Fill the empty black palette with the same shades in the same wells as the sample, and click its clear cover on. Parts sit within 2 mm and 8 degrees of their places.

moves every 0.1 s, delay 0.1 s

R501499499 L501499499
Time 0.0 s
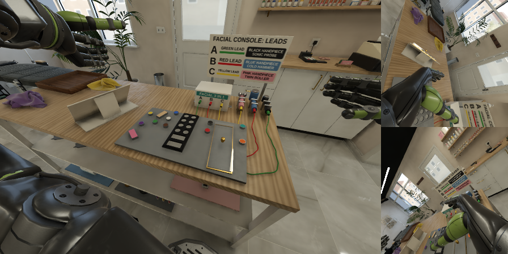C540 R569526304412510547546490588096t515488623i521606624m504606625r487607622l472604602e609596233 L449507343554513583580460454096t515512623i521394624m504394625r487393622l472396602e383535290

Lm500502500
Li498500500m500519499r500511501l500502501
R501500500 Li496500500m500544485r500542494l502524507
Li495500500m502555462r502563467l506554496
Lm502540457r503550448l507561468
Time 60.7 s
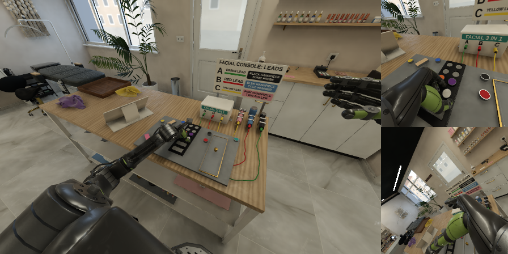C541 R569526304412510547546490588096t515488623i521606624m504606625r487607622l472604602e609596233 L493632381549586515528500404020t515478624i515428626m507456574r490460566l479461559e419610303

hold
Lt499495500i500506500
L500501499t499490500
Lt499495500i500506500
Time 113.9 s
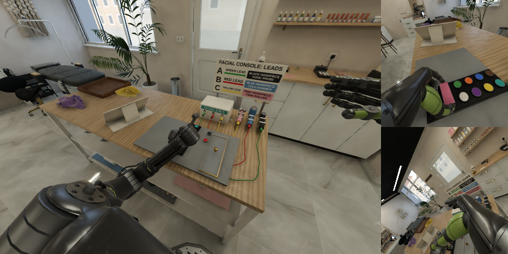C541 R569526304412510547546490588096t515488623i521606624m504606625r487607622l472604602e609596233 L484628373519588543591501458039t515490624i515416625m506455563r490458556l478458551e439617305

L499501499
hold
hold
hold
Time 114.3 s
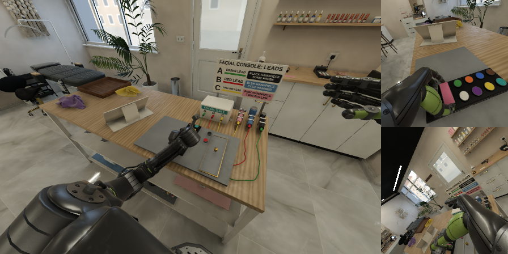C541 R569526304412510547546490588096t515488623i521606624m504606625r487607622l472604602e609596233 L485628372520588543591500458039t515490624i515416625m506455563r490458556l478458551e439618304

L500501500e498498502
L500502501500501500500
L499502501
L499502500
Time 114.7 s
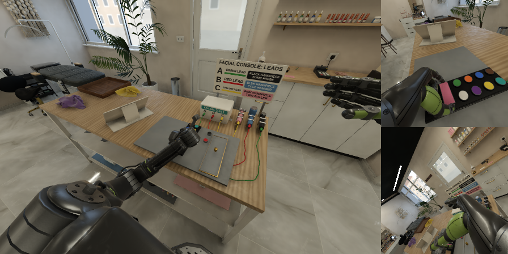C541 R569526304412510547546490588096t515488623i521606624m504606625r487607622l472604602e609596233 L485630373520588542590500457039t515490624i515416625m506455563r490458556l478458551e439617305

L499501499
L499500499
L499500499
L500500499
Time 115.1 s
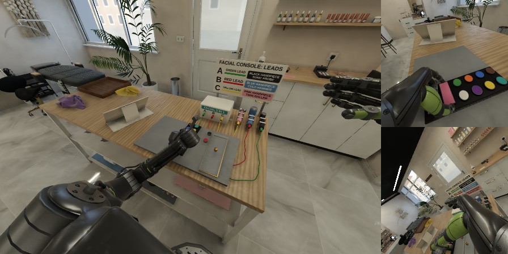C541 R569526304412510547546490588096t515488623i521606624m504606625r487607622l472604602e609596233 L484630373520588542590500457039t515490624i515416625m506455563r490458556l478458551e438617304

hold
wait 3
L499499499
L499500499
L500501499
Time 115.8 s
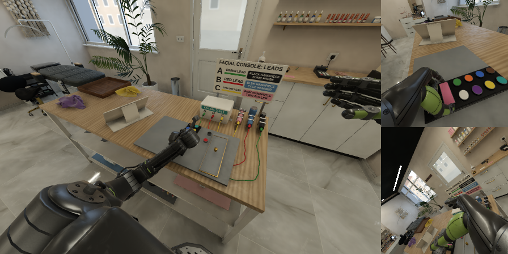C541 R569526304412510547546490588096t515488623i521606624m504606625r487607622l472604602e609596233 L484631373520588542590500457039t515490624i515416625m506455563r490458556l478458551e438617304

L500501499
L500502499t500491500i501508500r500499500
Lt500497500i500503500r500499500
L499501499t500501500i500499500r500501500
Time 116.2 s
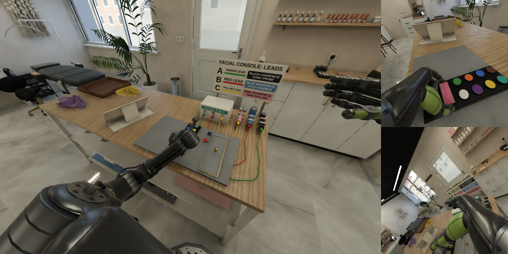C540 R569526304412510547546490588096t515488623i521606624m504606625r487607622l472604602e609596233 L485632373520588543590500457039t515490624i515415625m506455563r490457556l478458551e438618304

L499500499t500504500i500497500r500501500
Lt500504500i500497500
L500498500
Lt500502500i500499500m500500501r500500501l500500501
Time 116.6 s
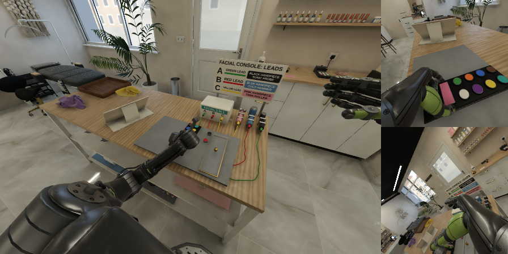C540 R569526304412510547546490588096t515488623i521606624m504606625r487607622l472604602e609596233 L485632373520588542590500457045t515494624i515411625m506455563r490458556l478458551e438618304

Lm500501505r500500503l500502503
Lm500502507r500501503l501503504
L499498499m500501507r500501506l500501503
L499493499m500500506r500501505l501502503
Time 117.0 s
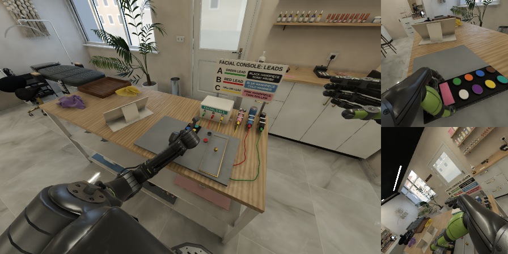C541 R569526304412510547546490588096t515488623i521606624m504606625r487607622l472604602e609596233 L485632373520588542590500457045t515495624i515411625m506457569r490459559l478460554e438618304

L500486498500501500500t500495500i500506500m500499505r500501506l501501505
L506480497500505500500t500489500i500512500
L512478495500510500500t500489500i500512500m500500501
L520479492501513499500t499500500i500501500
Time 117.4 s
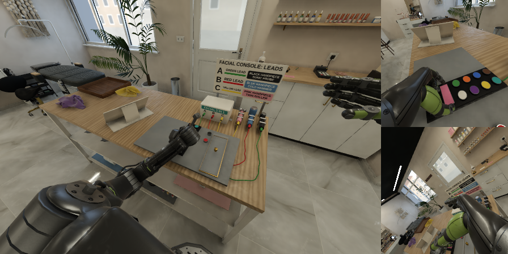C541 R569526304412510547546490588096t515488623i521606624m504606625r487607622l472604602e609596233 L487625372522588541588500452034t515488625i515420625m506456574r490460566l479461559e439617305

L528482489501515499500t500496500i501505500m500500499r500500499l500499499e507496508
L532487488500515500500t500498500i500503500m499500500r500499500l500500501e510496507
L533491488500515500500m500500501l500500501e512498505
L534493487500516499500i500502500m500500501l500500501e512499503
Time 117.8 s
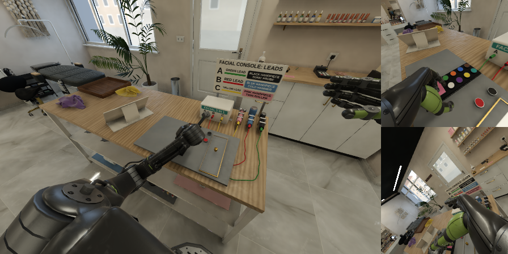C540 R569526304412510547546490588096t515488623i521606624m504606625r487607622l472604602e609596233 L499619368531588536575500434028t515484625i515425626m506456574r490460566l479461559e442615309

L534495487500516499500t500494499i500507499m500500499r500500499l500500499e512500503
L534496487501515500500t500498500i500502500m500500499r500501500l500500499e513499502
L534498487501515500500t500499500i500498500l501500500e513500502
L534500488500516499500m500500501l500500501e512500501
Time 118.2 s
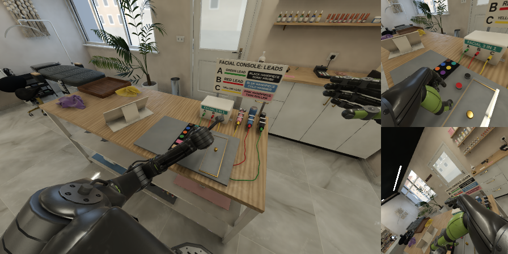C540 R569526304412510547546490588096t515488623i521606624m504606625r487607622l472604602e609596233 L515617362539588528558501418023t515481624i515428625m506457574r490460566l479461559e447615310

L533502488500515499500e511500500
L526503490500512499500
L517505493500509500500
L509506496500505500500
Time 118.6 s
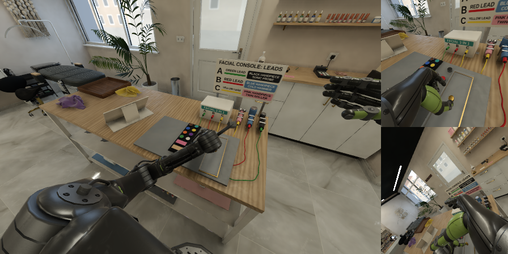C540 R569527304412510547546490588096t515488623i521606624m504606625r487607622l472604602e608596233 L529620357544588518538500408025t515481624i515425625m506457574r490460566l478461560e452615310

L502505498
L499503499
L499501500
L499500500
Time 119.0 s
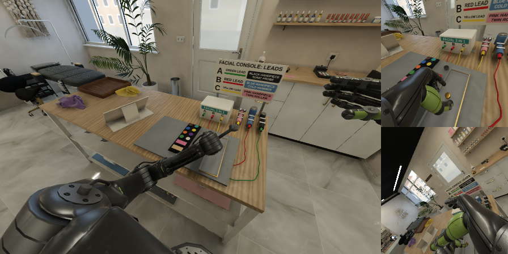C540 R569526304412510547546490588096t515488623i521606624m504606625r487607622l472604602e609596233 L530621357544588518537500407025t515481624i515425625m506457574r490460566l478461560e452615309

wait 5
L499499500
hold
hold
L499504500t500499500
L499510501t500495499i500505499m500500499r500499499l501500499
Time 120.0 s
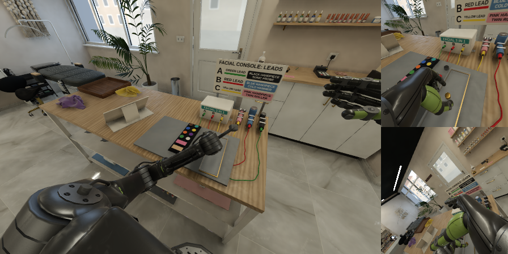C540 R569526304412510547546490588096t515488623i521606624m504606625r487607622l472604602e608596233 L530622357544588518537500407025t515481624i515425625m506457574r490460566l478461560e452615309

L499513501t500495500i500504500m500499500r500499500
L499512500t500491500i500510500m500499500
L499509499t500490501i500510501m500500501
L499506499t500490500i500511500
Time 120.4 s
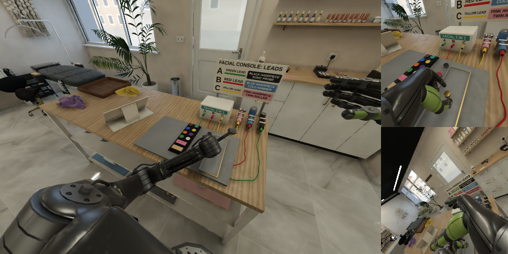C540 R569526304412510547546490588096t515488623i521606624m504606625r487607622l472604602e609596233 L530627357544588518537500407017t515476624i515430625m506456574r490459566l479461559e451617307

Lt500499499i500503499
L500501500t500494498i501506498m500500498r500500499l500500499
Lt501489497i502510497m500500497r500500497l500500498
Lt501487496i502512496m500500497l500500497
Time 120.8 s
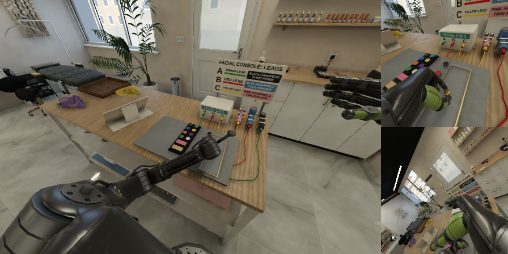C540 R569526304412510547546490588096t515488623i521606624m504606625r487607622l472604602e609596233 L530629358544588518537500407006t515469624i516439625m506456574r490459566l479461559e450617307

L499499499t501487496m500500497r500500497
Lt501487496i502512496m500500497r500500497l501499497
L499497499m500500497
L499488499m500500497r500500497l500499498
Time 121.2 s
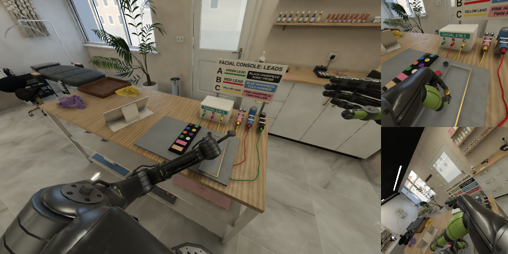C540 R569527304412510547546490588096t515488623i521606624m504606625r487607622l472604602e608596233 L530629357544588518537500407004t515468624i516440625m506456570r490459562l479461556e450617306

L498477501m500500497l500500498
L490476507500501499500i501512496m500500497r499500497l500500498e495491512
L480480514
L471486520500502500500m500500497r500499498l500499499
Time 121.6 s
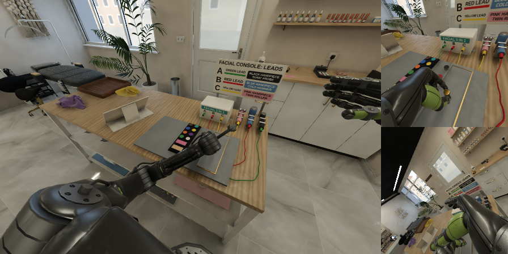C540 R569526304412510547546490588096t515488623i521606624m504606625r487607622l472604602e608596233 L528622359545588518537500407004t515468624i516440625m506456567r490460559l479460553e450615309

L466490524
L464494526500502500500
L464496526t503487496m500499498r499499499l500499499e468489503
L465498526501501500500e468488502
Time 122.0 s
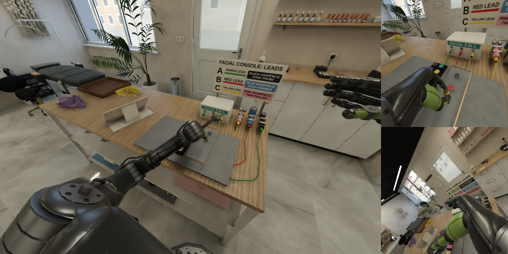C541 R569526304412510547546490588096t515488623i521606624m504606625r487607622l472604602e609596233 L513618370545588516534499406004t515468624i516440625m506456564r490459557l479459552e435610312

L465499526501502500500
L464501526
L466502525500501500500
L472505519500501500500
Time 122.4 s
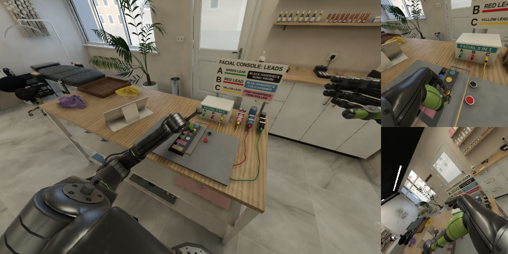C541 R569526304412510547546490588096t515488623i521606624m504606625r487607622l472604602e609596233 L497618382546588515532500405005t516468624i516440625m507455562r490458556l478458551e423605311

L481505513
L490506506
L497505501501500500500
L500502499
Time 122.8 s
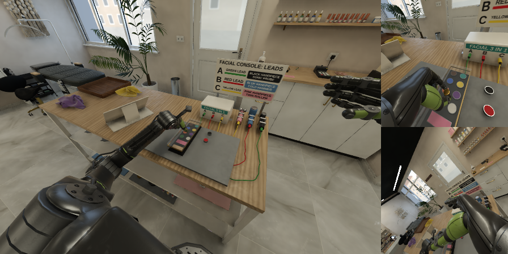C541 R569526304412510547546490588096t515488623i521606624m504606625r487607622l472604602e609596233 L490621387546588515531500405005t516467624i516440625m506455562r490458556l478458551e420604310

hold
L500499498
hold
hold
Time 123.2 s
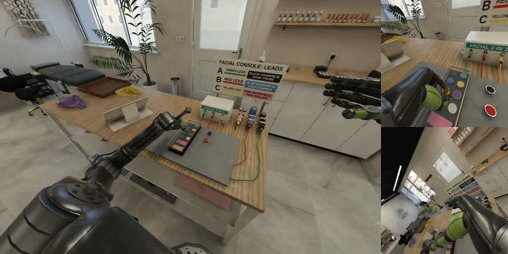C541 R569526304412510547546490588096t515488623i521606624m504606625r487607622l472604602e609596233 L490622388546587515531500405005t516467624i516440625m507455562r490458556l478458551e420605310

hold
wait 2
L501498498
hold
hold
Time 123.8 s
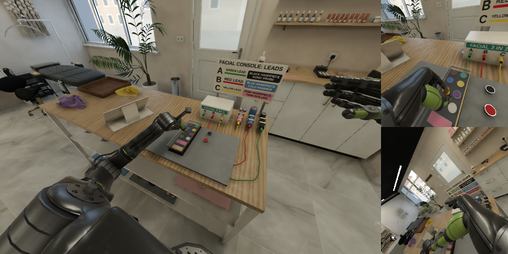C541 R569526304412510547546490588096t515488623i521606624m504606625r487607622l472604602e609596233 L491622387546587515531500405005t516468624i516440625m506455562r490458556l478458551e420605310

hold
L500499499
L500501499
L500502498
L500503497500499500500
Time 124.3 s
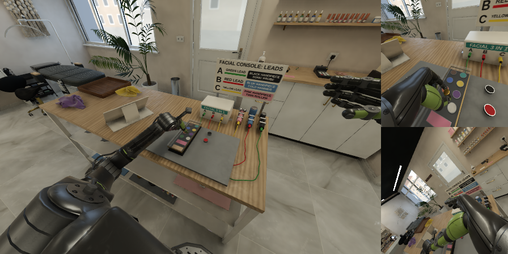C541 R569526304412510547546490588096t515488623i521606624m504606625r487607622l472604602e609596233 L491623387546587515531500405005t516468624i516440625m506455562r490458556l478458551e420605309

L501502498501499500500
L501501498
L500500498
L500500499
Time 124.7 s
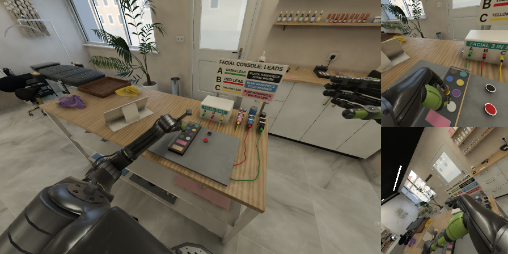C541 R569526304412510547546490588096t515488623i521606624m504606625r487607622l472604602e609596233 L491624387546587516532501405005t516468624i516440625m506455562r490458556l478458551e420606309

hold
L500499499
hold
hold
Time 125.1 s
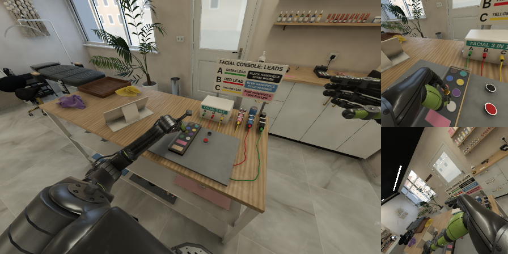C541 R569526304412510547546490588096t515488623i521606624m504606625r487607622l472604602e609596233 L491624387546587516532501405005t516467624i516440625m506455562r490458556l478458551e420606308

L500499499500499500500
L500500499
hold
L499500499
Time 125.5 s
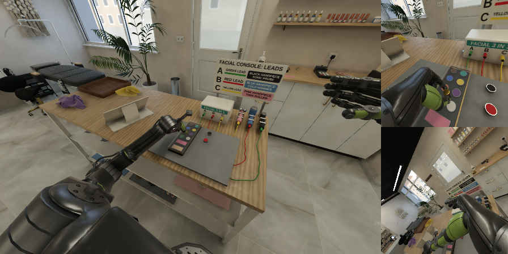C541 R569526304412510547546490588096t515488623i521606624m504606625r487607622l472604602e609596233 L491625387546587517533501406005t516468624i516440625m506455562r490458556l478458551e420606308

L499501499
L499502499
L500502499
L500502499
